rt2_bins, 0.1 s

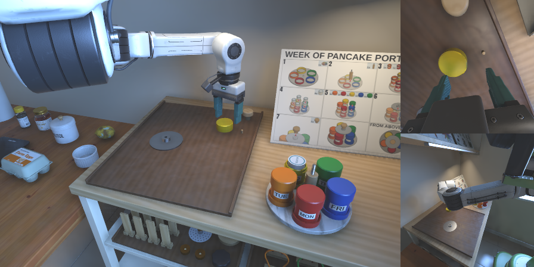R 845 -81 76, 0 0 -100, -35 -94 0, 66. Base. Camera 51 -287 531, 79 31 -54, 33 -94 -5

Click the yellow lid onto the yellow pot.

0 133 131 125 127 127 126 76 128 128 128
